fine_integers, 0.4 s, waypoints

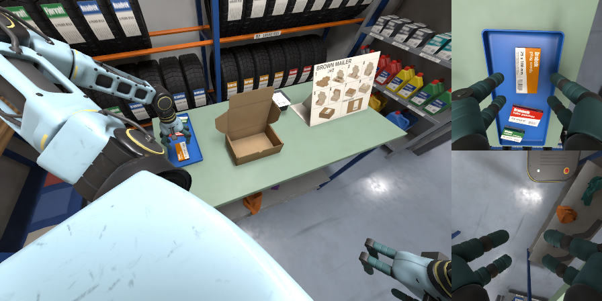R 341 -228 1029, 1 1 -100, -1 100 1, 39, tips 19 -28 112, 19 27 112, -19 27 112, -19 -28 112. L 241 494 972, 0 0 -100, -92 39 0, 61, tips 19 39 132, 19 -38 131, -19 -39 131, -19 39 131. Base. Head 46 55. Camera 103 52 1490, 40 41 -82, 72 -70 0
34088,-22755,102852,-174,31334,103,3883,1857,-2775,11201,1857,2728,11203,-1857,2738,11168,-1857,-2752,11179,24059,49430,97163,-17392,26121,6,6097,1862,3882,13154,1857,-3835,13136,-1857,-3866,13128,-1857,3868,13130,0,0,0,7979,9586

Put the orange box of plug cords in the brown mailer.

34072,-22734,102860,-171,31324,108,3885,1857,-2776,11207,1857,2724,11213,-1857,2807,11136,-1857,-2838,11169,23871,49598,89650,-17167,26285,-21,6114,1862,3910,13168,1857,-3878,13137,-1857,-3857,13135,-1857,3856,13137,3,-5,-3,7970,9586
